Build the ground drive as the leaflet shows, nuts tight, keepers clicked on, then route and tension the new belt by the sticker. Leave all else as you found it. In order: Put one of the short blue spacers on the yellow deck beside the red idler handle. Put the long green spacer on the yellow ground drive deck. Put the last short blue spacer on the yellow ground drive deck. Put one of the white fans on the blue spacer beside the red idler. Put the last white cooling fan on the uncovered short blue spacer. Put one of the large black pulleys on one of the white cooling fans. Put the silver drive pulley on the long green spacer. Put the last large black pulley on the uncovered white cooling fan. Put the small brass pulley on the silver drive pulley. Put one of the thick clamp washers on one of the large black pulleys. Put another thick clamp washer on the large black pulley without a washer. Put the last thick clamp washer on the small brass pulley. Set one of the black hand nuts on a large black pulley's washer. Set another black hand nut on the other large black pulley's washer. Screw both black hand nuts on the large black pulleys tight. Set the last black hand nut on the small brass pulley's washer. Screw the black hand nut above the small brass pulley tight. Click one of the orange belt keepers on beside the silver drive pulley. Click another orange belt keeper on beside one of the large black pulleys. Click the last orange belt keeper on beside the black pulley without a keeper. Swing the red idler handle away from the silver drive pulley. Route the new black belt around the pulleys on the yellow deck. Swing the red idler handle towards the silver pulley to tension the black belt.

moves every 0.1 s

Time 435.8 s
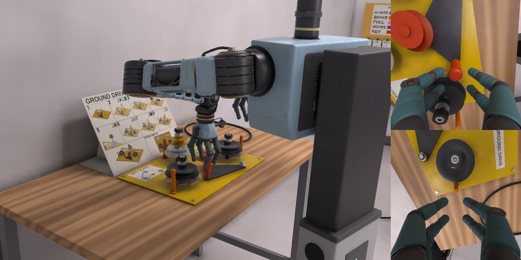C518 R552613645500600500440500580025t519479631i519521631m481521631r481479631e624545621 L508632576500600500563500422042t518529631i519471631m481471631r481529631e462553519

hold
Lt500495500i500506500m500505500r500494500
Lt500489500i500512500m500512500r500488500
L500499499t500489500i500513500r500488500
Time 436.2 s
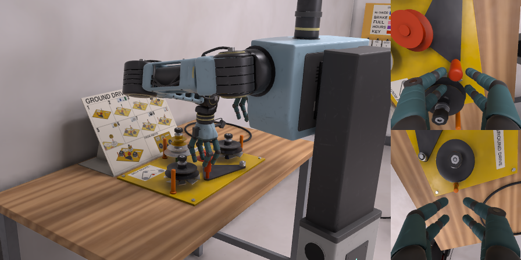C518 R552613645500600500440500580025t519479631i519521631m481521631r481479631e624545621 L508632576500600500563500422033t518525631i519475631m481475631r481525631e462554519

Lt500495500i500502499m500505500r500495500
Lt500491497i500516494m500515495r500485495
Lt500479490i500534482m500532483r500468483
Lt501467480i500547464m500545466r500455465
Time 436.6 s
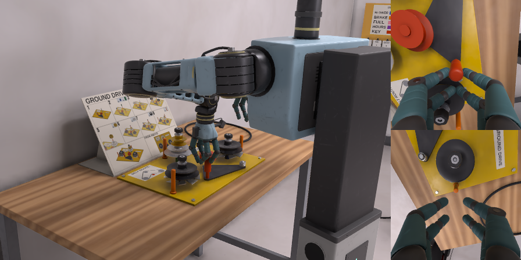C518 R552613645500600500440500580025t519479631i519521631m481521631r481479631e624545621 L507632576500600500563500422018t518517630i519483630m481493627r481507627e462554519

Lt501466478i500548460m500536468r500463467
Lm500534470r500466469
Lr500466470
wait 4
L501498499
hold
hold
L504498495500496500500
L508498491500493500500
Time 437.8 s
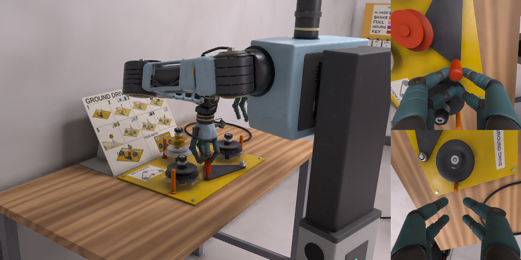C518 R552613645500600500440500580025t519479631i519521631m481521631r481479631e624545621 L508632576499600500563501423016t519516629i519484630m481495626r481504626e462554519

L515498485500488499500
R501499498500500501500 L521498480500485499500t500467480i501548459
L525498477500482499500
L528498477500481499500
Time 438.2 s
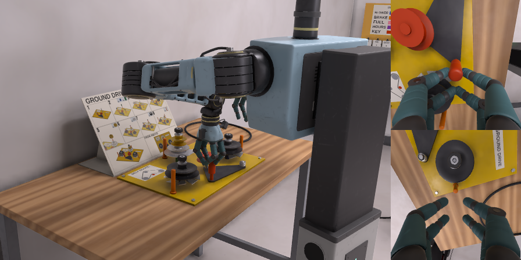C518 R552613645500600500440500580025t519479631i519521631m481521631r481479631e624545621 L512632571499600500575501434016t519515629i519483630m481495626r481504626e461554518

L529498479500481499500
L530498480500481499500
L531498482500481499500
L533498483500481499500
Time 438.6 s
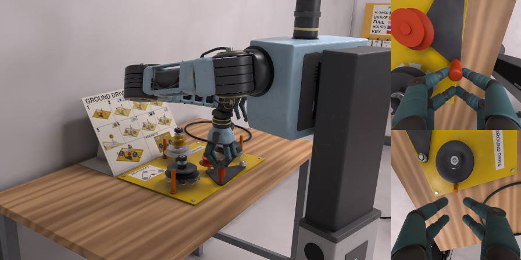C518 R552613645500600500440500580025t519479631i519521631m481521631r481479631e624546621 L521632564499600501588501452016t518515629i519483630m481495626r481504626e463557520

L533498485500482499500
L532498488500483499500
L528498490500485499500
L524498493500488499500
